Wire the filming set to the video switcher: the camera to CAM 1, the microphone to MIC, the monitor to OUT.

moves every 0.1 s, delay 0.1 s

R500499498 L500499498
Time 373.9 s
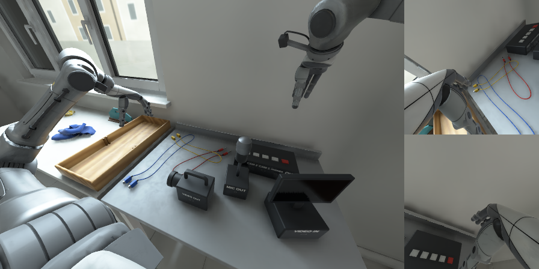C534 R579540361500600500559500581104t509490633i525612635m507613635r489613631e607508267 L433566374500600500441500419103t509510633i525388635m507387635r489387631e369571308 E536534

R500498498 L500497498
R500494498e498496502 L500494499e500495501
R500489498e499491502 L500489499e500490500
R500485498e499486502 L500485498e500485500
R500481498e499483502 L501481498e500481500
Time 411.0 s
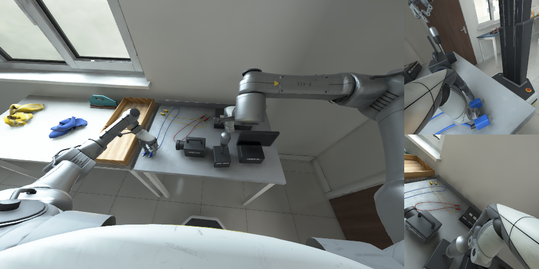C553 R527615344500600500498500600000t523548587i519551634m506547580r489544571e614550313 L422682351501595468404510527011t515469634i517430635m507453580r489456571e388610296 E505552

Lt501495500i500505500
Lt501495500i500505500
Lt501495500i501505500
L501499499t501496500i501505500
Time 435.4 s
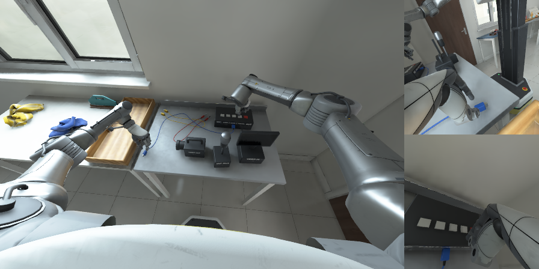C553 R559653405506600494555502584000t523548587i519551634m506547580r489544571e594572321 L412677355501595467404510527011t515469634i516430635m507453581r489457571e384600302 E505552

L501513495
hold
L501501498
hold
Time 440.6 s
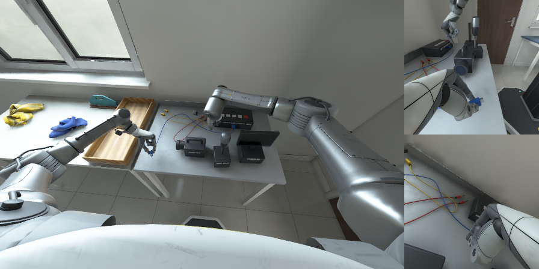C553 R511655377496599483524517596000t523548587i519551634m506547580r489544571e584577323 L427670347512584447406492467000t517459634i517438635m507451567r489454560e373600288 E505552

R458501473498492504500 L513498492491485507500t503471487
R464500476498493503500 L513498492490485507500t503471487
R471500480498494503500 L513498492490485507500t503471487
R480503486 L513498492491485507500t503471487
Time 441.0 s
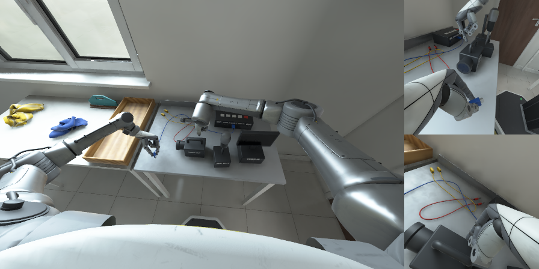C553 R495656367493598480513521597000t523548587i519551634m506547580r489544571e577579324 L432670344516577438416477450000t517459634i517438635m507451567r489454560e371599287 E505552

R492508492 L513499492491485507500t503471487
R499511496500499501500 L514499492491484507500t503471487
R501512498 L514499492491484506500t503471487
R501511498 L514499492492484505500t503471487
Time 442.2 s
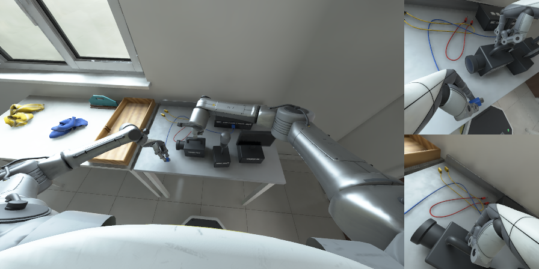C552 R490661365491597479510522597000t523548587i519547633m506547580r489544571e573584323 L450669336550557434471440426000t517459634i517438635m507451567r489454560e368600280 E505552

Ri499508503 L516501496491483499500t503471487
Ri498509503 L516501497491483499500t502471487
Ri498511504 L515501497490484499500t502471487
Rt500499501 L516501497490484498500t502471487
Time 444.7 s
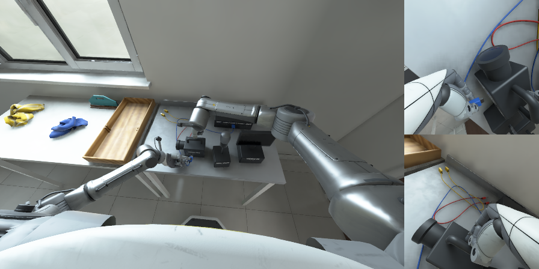C552 R490661365491597479509522597000t523549586i519547633m506547580r489544571e573584324 L481674337599512503512401488000t517459634i517438635m507451567r489454560e381624263 E505552

Ri494533506 Lt502471487
Ri494534506 L500500500t502471487
Ri494535506 Lt502471487
Lt502471487
Rt499495503i494535506 L501500501t502471487
Lt502471487
Rt499495504 Lt502471487
L500500499t502471487
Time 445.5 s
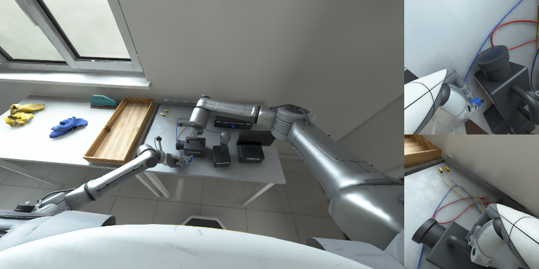C552 R490661365491597479509522597000t523549586i519547633m506547580r489544571e573584324 L481674337599512503512401488000t517459634i517438635m507451567r489454560e381624263 E505552

Rt499494504 L502500499498497500500t502471487
L504501500497494500500t502471487
L506501500497493500500t502471487
L505502499497493500500t502471487
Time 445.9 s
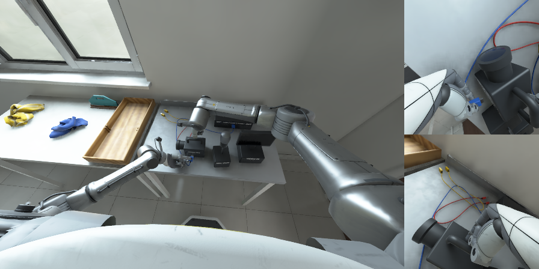C552 R490661365491597479509522597000t523549586i519547633m506547580r489544571e573584324 L482674338599512508512401491000t517459634i517438635m507451567r489454560e382625262 E505552

Ri494534506 L505502499497493500500t502471487
Rt499493504 L505501499498494500500t502471487
L504501500498495500500t502471487
L503501500498495500500t502471487
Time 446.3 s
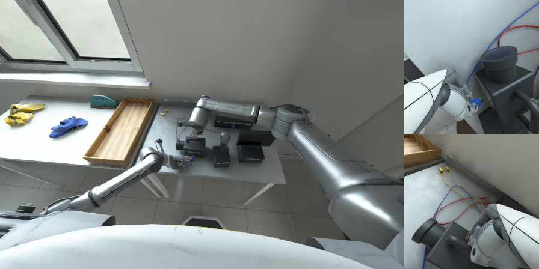C552 R490661365491597479509522597000t523548586i519547633m506547580r489544571e573584324 L484675338598512516513401496000t517459634i517438635m507451567r489454560e385628258 E505552

L503501500499496500500t502471487
Ri495533506 L503501499499496500500t502471487
Rt498493505 L503500499499496500500t502471487
L503500500t502471487
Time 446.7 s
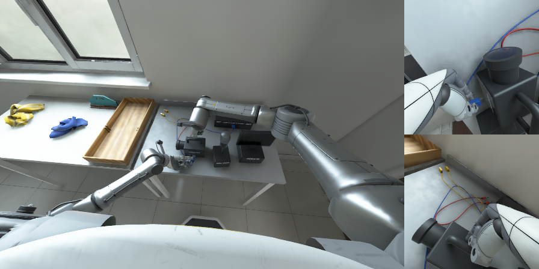C552 R490661365491597478509522597000t523548586i519547633m506547580r489544571e573584324 L485676338597513521513401499000t517459634i517438635m507451567r489454560e387630256 E505552

L502500500500498500500t502471487
Rt498492505 Lt502471487
Ri494534506 Lt502471487
Lt502471487
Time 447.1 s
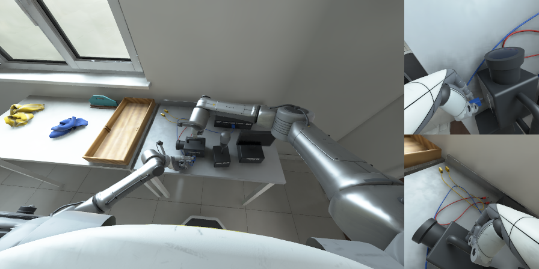C552 R490661365491597478509523597000t523548586i519547633m506547580r489544571e573584324 L485676338596513524513401499000t517459634i517438635m507451567r489454560e389631254 E505552

Lt502471487
L500500501500500501500t502471487
L500500502t502471487
L500500503t502471487
L501500503t502471487
Rt498491505 L501500504t502471487
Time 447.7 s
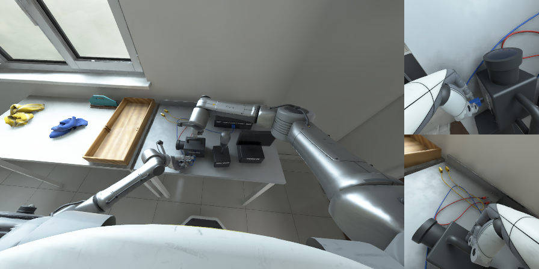C552 R490661365491597478509523597000t523548586i519547633m506547580r489544571e573584324 L485676339596513524514401499000t517459634i517438635m507451567r489454560e389631255 E505552

L500500504t502471487
L500500504t502471487
L501500505t502471487
L502499507t502471487
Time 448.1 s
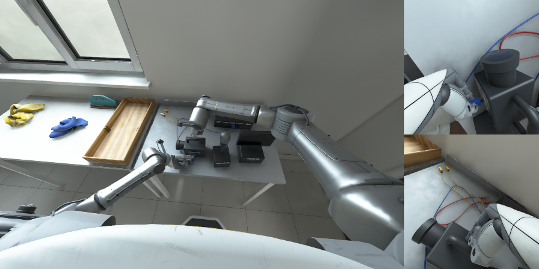C552 R490661365491597478509523597000t523548586i519547633m506547580r489544571e573584324 L485676340596514524514401499000t517459634i517438635m507451567r489454560e389631256 E505552

L503499508t502471487
L503499510t502471487
Rt498491506 L502499511t502471487
L502499511t504470486i506529486
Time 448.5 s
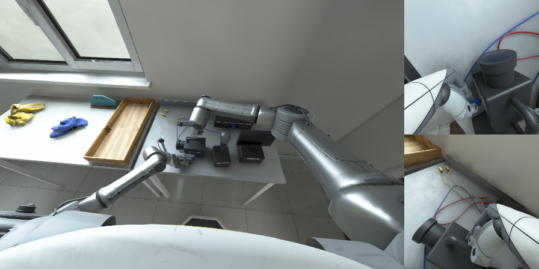C552 R490661366491597478509523597000t523548586i519548633m506547580r489544571e573584324 L486676342596514523514401500000t517459634i517438635m507451567r489454560e390632259 E505552

Lt504470486
Lt504470486
Rt498490506 Lt504470486
Lt504470486
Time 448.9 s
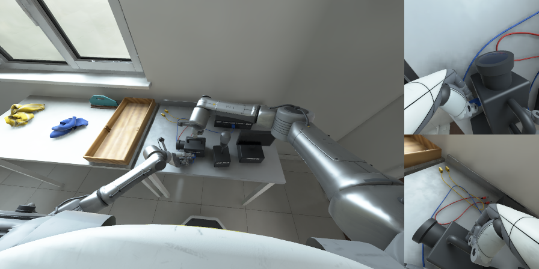C552 R490661366491597478509523597000t523548586i519548633m506547580r489544571e573584324 L486676344596513523514401500000t517459634i517438635m507451567r489454560e390631260 E505552

L502499505t504470486
Ri495533506 L501499502t504470486
L501499500t504470486
Rt498490506 L500500498t504470486
Rt498490506 L500500497t503471486
Lt503471486
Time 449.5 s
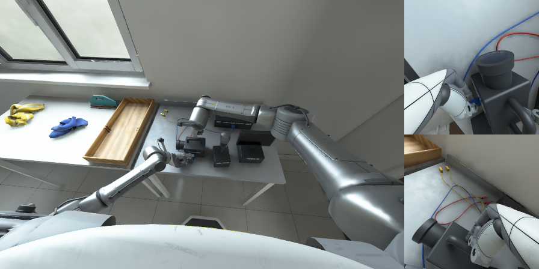C552 R490661365491597478509523597000t523548586i519547633m506547580r489544571e573584324 L486676343596513524514401499000t517459634i517438635m507451567r489454560e390632258 E505552

Rt498490506 Lt503471486
Lt503471486
Lt503474488i505527487
L501500499t501488496i502513496
Ri495533506 Lt500501500i499500500
L500500500i499500500
Li500500499
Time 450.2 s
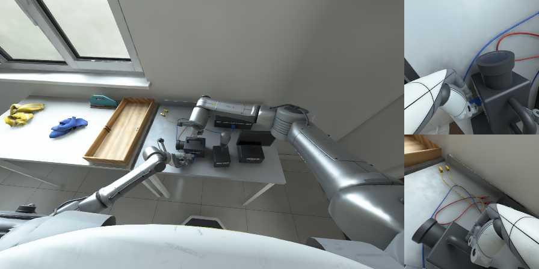C552 R490661365491597478509523597000t523548586i519547633m506547580r489544571e573584324 L486676342596513524514401499000t517460634i517437635m507451567r489454560e390632258 E505552

R501512494 Lt500500499i500499500
R501507494 Lt500501500i500498500
R500502495i495533506 L495498498t499506500i499494500m500500502r500501502
R501499496t498490506i495533504 L487496496t499507500m500503504r500501505
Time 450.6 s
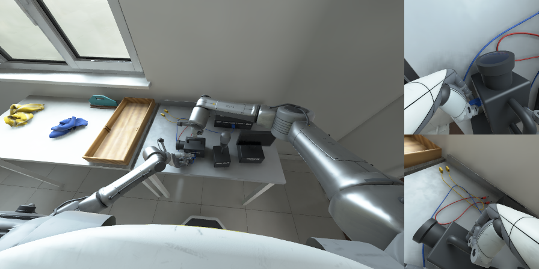C552 R490660365491597478509523597000t522546588i518553635m506547580r489544571e573583323 L485676342596513524514401499004t516463634i517434635m507451567r489454560e390632257 E505552

R501495497i496528502 L482490494i499497500m500504506r500501506e483488496
R502490499t499494501i497523501 L482484493t500502500m500500505r500501506e481486496
R501481501t500500497i498514500 L486475492m500500504r500501505e481486495
R501472500t501503496i502487499 L489465489t500500501i500501500m500500503r500501504e481486495
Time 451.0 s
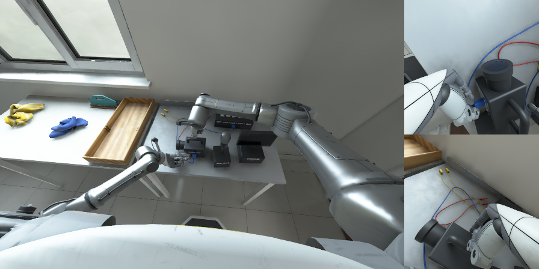C552 R490657364492597479509522597003t521543593i515579639m506547580r489544571e574581324 L479672340596514524514401499011t515469634i516429635m507453574r489456568e384628255 E505552

R501476498t501504495i503480498 L494470490m500500502r500501503e486488498
R501488497i503481497 L498485494500500500500m500500502
Lm500500502
Ri501492498 Lm500500502
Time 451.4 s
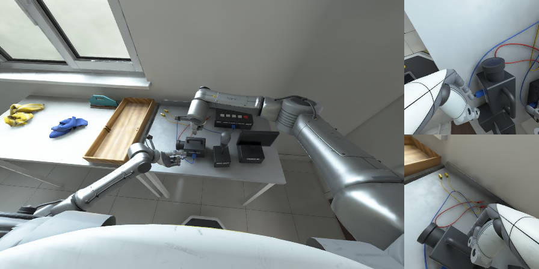C552 R490649364492598479509521597000t522547587i518558636m506547580r489544571e575577325 L476662337596514524515401500010t515469634i516430635m507454576r489457571e379624253 E505552

L501500500m500500502
Lm500499502
R502499499
R503500499i500499500 Lm499499502
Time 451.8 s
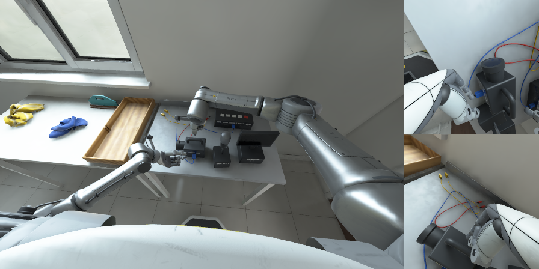C553 R490649364492597479509522597000t522548587i518552635m506547580r489544571e575577325 L476662337596514524514401500011t515469635i516430635m507454579r489457571e379624253 E505552

hold
hold
hold
R502500509 L502487501499500501500
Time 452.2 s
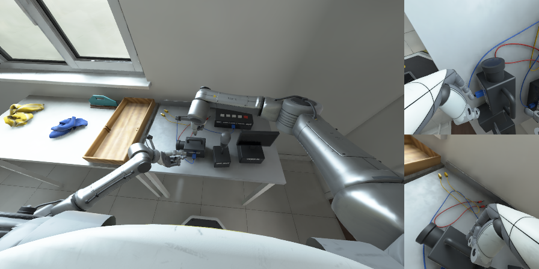C553 R491650364492597479509522597000t522548587i519551634m506547580r489544571e575577325 L476662337596514524514401500011t515469635i516430635m506453580r489457571e378624253 E505552

R503500520 L504473504498501501500
R504499528 L504463511499502499500
R504499530 L503460514500503497500
R504499529 L500458506501502498500
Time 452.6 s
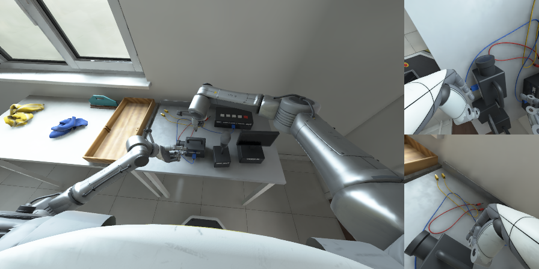C552 R491650371492597479509522597000t522548587i519552634m506547580r489544571e573576326 L477654339596514523514401501011t515469635i516430635m506453580r489457571e377621258 E505552

R502499524 L498457494502500500500
R502498513 L498461486501498501500
R501498503 L499469485501498501500
L501482490
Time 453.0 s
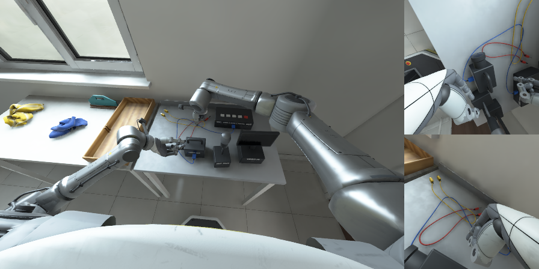C553 R492650381492597479509522597000t522548587i519552634m506547580r489544571e570575326 L476635338596514524514401500011t515469635i516430635m506453580r489457571e373616261 E505552

hold
hold
hold
hold
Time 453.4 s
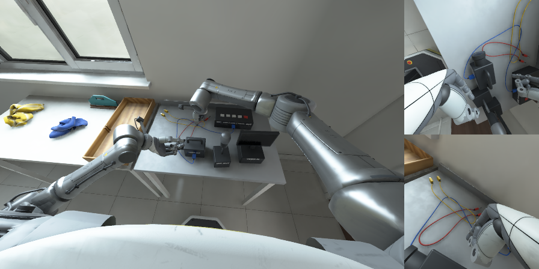C553 R492650382492597479509522597000t522548587i519552634m506547580r489544571e570575326 L476633337596514524514401500011t515469635i516430635m506453580r489457571e372615261 E505552

R501504498e498510499 L501504498e499504503
R501512498e498518499 L501512498e500512503
R501520499e498523499 L501519499e500520503
R501520500e498522500 L501521500e501522503
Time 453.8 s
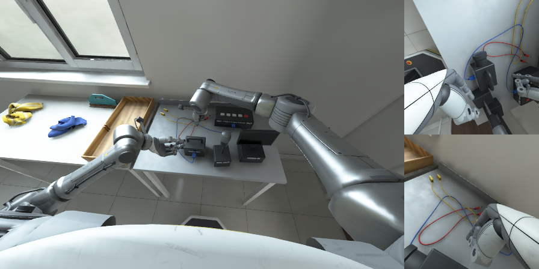C552 R492650382492597479509522597000t522548587i519552634m506547580r489544571e570575326 L476633337596514524514401500011t515469635i516430635m506453580r489457571e372614261 E505552

R501517499e498519500 L501517499e501518503
R501508498e498510500 L501508498e501510502
R501501498 Le501503502
hold
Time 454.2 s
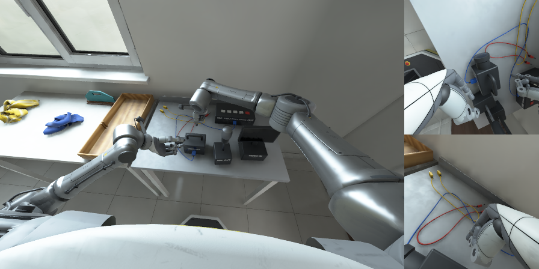C553 R492650381492597479510522597000t522548587i519552634m506547580r489544571e570576326 L476632337596514524514401500011t515469635i516430635m506453580r489457571e372615261 E505553

L501500499i501500500
hold
hold
Li499500500 B503505500
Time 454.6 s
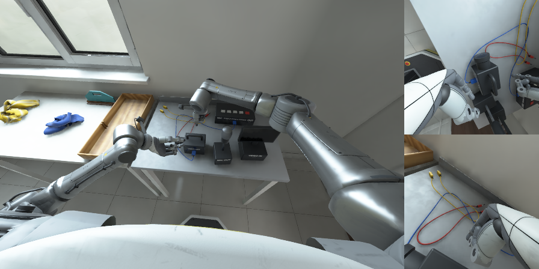C553 R492650382492597479509522597000t522548587i519552634m506547580r489544571e570576326 L476632337596514524514401500011t515469635i517430635m506453580r489457571e372615261 E505552

B511515500
B520527500
B528538500
B533546500
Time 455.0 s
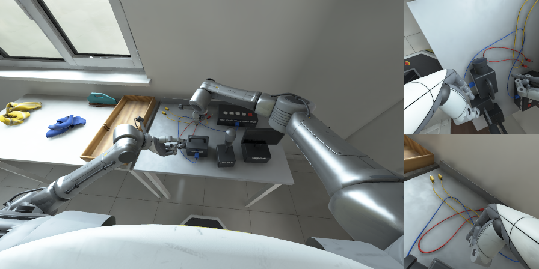C552 R491649383492598479509521597000t522548587i519552634m506547580r489544571e570576326 L475632338596514524515401499011t515469635i517430635m506453580r489457571e372615261 E505553

L497500500500500500500 B536549500
L500499498 B536549500
B533544500
B526536500
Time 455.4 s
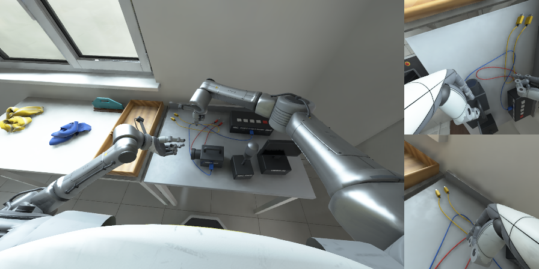C553 R492650381492597479510522597000t522548587i519552634m506547580r489544571e572576324 L476633337596514524514401500011t515469635i517430635m506453580r489457571e374615258 E505552

L503498497 B518525501
B509513500
hold
B501501500
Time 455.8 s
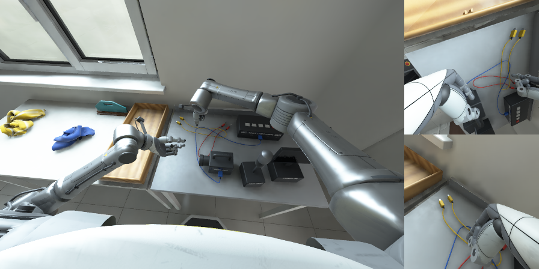C553 R493650381493597479510522597000t522548587i519552634m506547580r489544571e572576325 L477632336596514524514401500011t515469635i517430635m506453580r489457571e373615260 E505552

hold
B502502500
B502503500
B503505500
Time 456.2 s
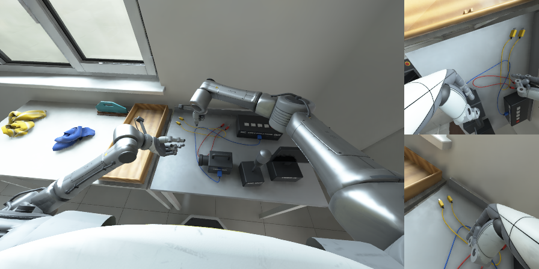C552 R492650382492597479509522597000t522548587i519552634m506547580r489544571e570576326 L476632337596514524514401499011t515469635i517430635m506453580r489457571e372615261 E505552

B503505500
B504505500
B505506500
B505507500
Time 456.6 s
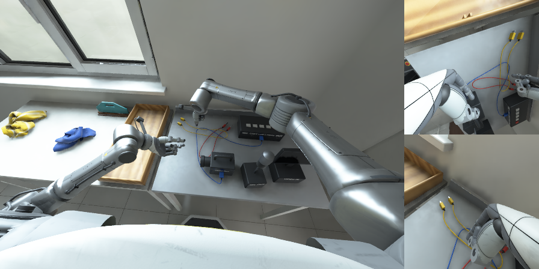C552 R492649382492598479509521597000t522548587i519552634m506547580r489544571e570576326 L476632337596514524514401499011t515469635i517430635m506453580r489457571e372615261 E505552

B505507500
B505507500
B506508500
B506509500
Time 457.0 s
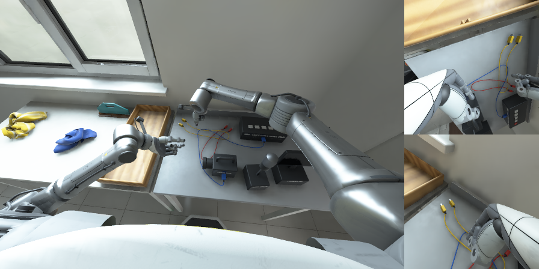C553 R492650381492597479509522597000t522548587i519552634m506547580r489544571e570576326 L476632337596514524514401499011t515469635i517430635m506453580r489457571e372615260 E505552

B507509500
B507509500
B507509500
B506509500
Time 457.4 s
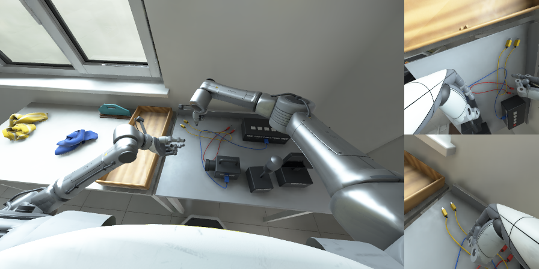C553 R492650382492597479509522597000t522548587i519552634m506547580r489544571e570576326 L476632337596514524514401499011t515469635i517430635m506453580r489457571e372615260 E505552

B506509500
B507509500
B507509500
B507509500
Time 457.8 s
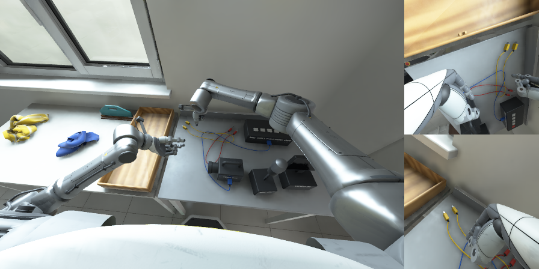C552 R492649382492598479509521597000t522548587i519552634m506547580r489544571e570576326 L476632337596514524514401499011t515469635i517430635m506453580r489457571e372615261 E505552

B506509500
B506508500
B506508500
B505507500
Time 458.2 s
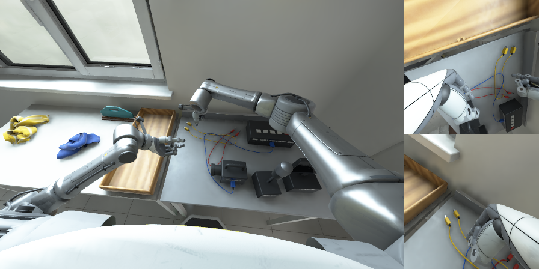C553 R492650381492597479509522597000t522548587i519552634m506547580r489544571e570576326 L476632337596514524514401499011t515469635i517430635m506453580r489457571e372615260 E505552

B505507500
B505506500
B504506500
B503505500
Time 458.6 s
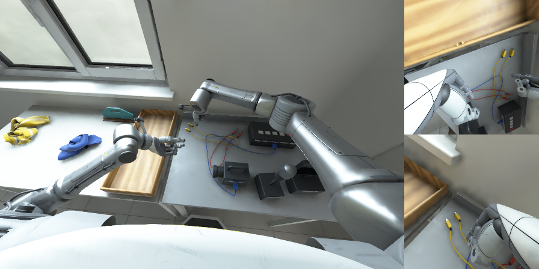C553 R492650381492597479509522597000t522548587i519552634m506547580r489544571e570576326 L476632337596514524514401499011t515469635i517430635m506453580r489457571e372615261 E505552

B503504500
B503503500
B502503500
hold
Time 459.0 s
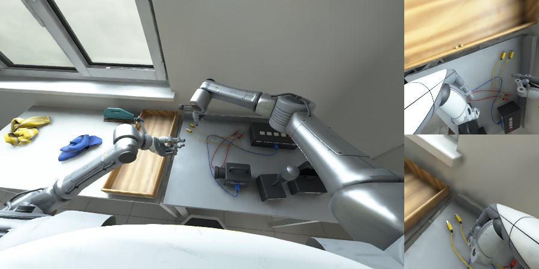C553 R492650381492597479509522597000t522548587i519552634m506547580r489544571e570576326 L476632337596514524514401499011t515469635i517430635m506453580r489457571e372615261 E505552

B501501500
hold
hold
hold
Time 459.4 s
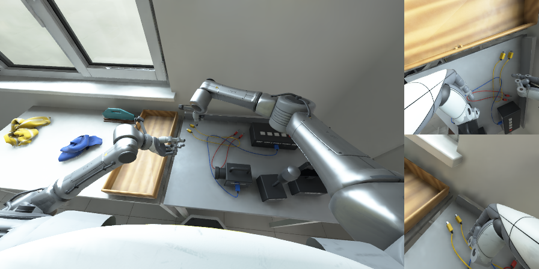C553 R492650381492597479509522597000t522548587i519552634m506547580r489544571e570576326 L476632337596514524514401499011t515469635i517430635m506453580r489457571e372615261 E505552

hold
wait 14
E487502
E461507
E429513
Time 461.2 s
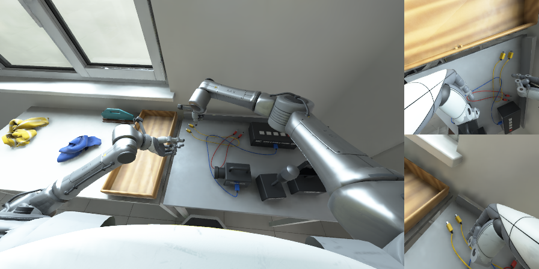C553 R489650381493597479507522597000t522548587i519552634m506547580r489544571e568576327 L474632336596514526514401500011t515469635i517430635m506453580r489457571e371615258 E504553

E407518
E405519
E425515
hold
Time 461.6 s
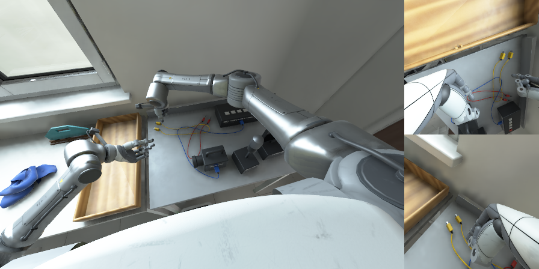C557 R437648369500597478473522594000t522548587i519552634m506547580r489544571e530575346 L439631322581514558514401505011t515469635i517430635m506453580r489457571e370613213 E484557

hold
hold
hold
hold
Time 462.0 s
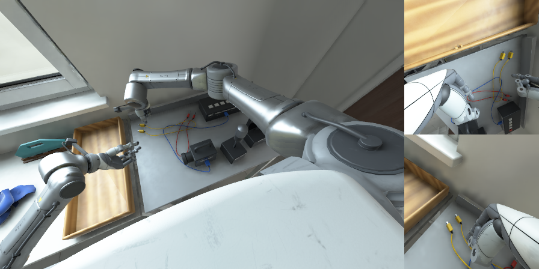C558 R423648362503597478463522590000t522548587i519552634m506547580r489544571e517574349 L429631315574514566513401506011t515469635i517430635m506453580r489457571e373613199 E477558

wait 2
Rt500500502i500503501
Rt498498518i498518504
Rt493481540i497538504
Rt489457543i498548500
Rt489448525i500536497
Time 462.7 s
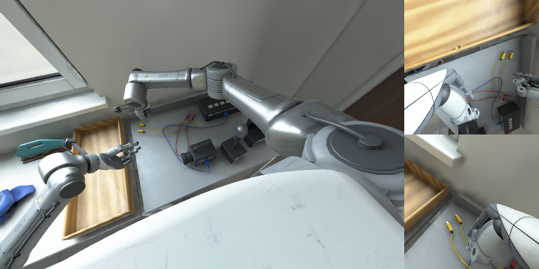C558 R423648362503597478463522590000t520544609i517571639m506547580r489544571e517574349 L429631315574514566513401506011t515469635i517430635m506453580r489457571e373613199 E477558

Rt494465506i501523495
Rt497483498
Rt499493498
hold
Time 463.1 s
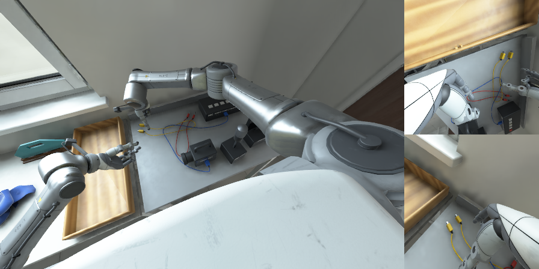C558 R423648362503597478463522590069t509494634i517610634m506547580r489544571e517574349 L429631315574514566513401506011t515469635i517430635m506453580r489457571e373613199 E477558

hold
Rt500499500 Lt500499500i500498500
Lt502488499i500488501m500500509r500500503
Lt506466494i501453495m498481542r499498524
